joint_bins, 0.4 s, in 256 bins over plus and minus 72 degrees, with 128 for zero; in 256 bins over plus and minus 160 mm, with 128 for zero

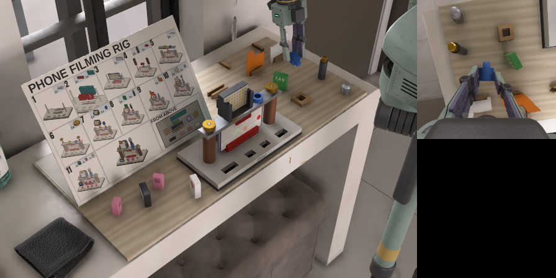R joints 66 111 -94 97 -61 95 38, 663 -135 91, -26 3 -97, 14 99 0, 30. Torso joints 612. Base. Camera -235 953 1039, 56 -48 -68, -65 -76 0

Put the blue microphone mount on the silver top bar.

143 124 154 163 113 115 114 46 128 128 128 128
